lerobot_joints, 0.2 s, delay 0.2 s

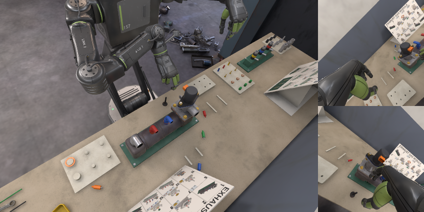R joints 82 20 -85 126 49 -102 99, 391 -3 197, -1 3 -100, 100 0 -1, 64, tips 15 8 125, 23 87 126, 6 86 125, -10 40 65, -21 39 59. L joints 86 58 -46 120 79 -102 45, 430 239 384, 0 0 -100, -99 17 0, 15, tips 15 -26 124, 15 -67 125, 7 -44 74, -10 -40 66, -21 -39 60. Torso joints 447. Base. Camera 769 -378 821, -40 35 -85, 58 81 6
{"right_j1.pos": 82.2, "right_j2.pos": 20.5, "right_j3.pos": -85.2, "right_j4.pos": 126.0, "right_j5.pos": 48.6, "right_j6.pos": -102.4, "right_j7.pos": 99.5, "right_grip.pos": 66, "right_thumb_x.pos": 15.3, "right_thumb_y.pos": 8.1, "right_thumb_z.pos": 124.9, "right_index_x.pos": 23.4, "right_index_y.pos": 87.4, "right_index_z.pos": 125.9, "right_middle_x.pos": 6.1, "right_middle_y.pos": 85.9, "right_middle_z.pos": 125.5, "right_ring_x.pos": -9.8, "right_ring_y.pos": 40.2, "right_ring_z.pos": 65.3, "right_little_x.pos": -21.2, "right_little_y.pos": 39.5, "right_little_z.pos": 59.4, "left_j1.pos": 85.9, "left_j2.pos": 57.9, "left_j3.pos": -46.4, "left_j4.pos": 120.0, "left_j5.pos": 79.2, "left_j6.pos": -101.7, "left_j7.pos": 45.2, "left_grip.pos": 15, "left_thumb_x.pos": 15.0, "left_thumb_y.pos": -26.0, "left_thumb_z.pos": 124.1, "left_index_x.pos": 14.9, "left_index_y.pos": -67.2, "left_index_z.pos": 125.2, "left_middle_x.pos": 6.7, "left_middle_y.pos": -43.8, "left_middle_z.pos": 74.3, "left_ring_x.pos": -9.8, "left_ring_y.pos": -39.9, "left_ring_z.pos": 65.5, "left_little_x.pos": -21.0, "left_little_y.pos": -39.3, "left_little_z.pos": 59.8, "t1.pos": 446.5, "forward.pos": 0.0, "left.pos": 0.0, "turn_left.pos": 0.0}

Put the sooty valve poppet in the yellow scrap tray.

{"right_j1.pos": 79.5, "right_j2.pos": 19.8, "right_j3.pos": -89.0, "right_j4.pos": 125.1, "right_j5.pos": 44.1, "right_j6.pos": -101.7, "right_j7.pos": 99.9, "right_grip.pos": 39, "right_thumb_x.pos": 15.3, "right_thumb_y.pos": 21.9, "right_thumb_z.pos": 124.9, "right_index_x.pos": 23.4, "right_index_y.pos": 71.3, "right_index_z.pos": 125.9, "right_middle_x.pos": 6.1, "right_middle_y.pos": 74.1, "right_middle_z.pos": 125.5, "right_ring_x.pos": -9.9, "right_ring_y.pos": 40.2, "right_ring_z.pos": 65.4, "right_little_x.pos": -21.2, "right_little_y.pos": 39.0, "right_little_z.pos": 60.0, "left_j1.pos": 85.9, "left_j2.pos": 57.9, "left_j3.pos": -46.4, "left_j4.pos": 120.0, "left_j5.pos": 79.2, "left_j6.pos": -101.8, "left_j7.pos": 45.2, "left_grip.pos": 15, "left_thumb_x.pos": 15.2, "left_thumb_y.pos": -25.9, "left_thumb_z.pos": 124.1, "left_index_x.pos": 14.8, "left_index_y.pos": -67.3, "left_index_z.pos": 125.1, "left_middle_x.pos": 6.6, "left_middle_y.pos": -43.8, "left_middle_z.pos": 74.4, "left_ring_x.pos": -9.8, "left_ring_y.pos": -39.9, "left_ring_z.pos": 65.2, "left_little_x.pos": -21.6, "left_little_y.pos": -39.4, "left_little_z.pos": 59.1, "t1.pos": 446.5, "forward.pos": 0.0, "left.pos": 0.1, "turn_left.pos": 0.0}
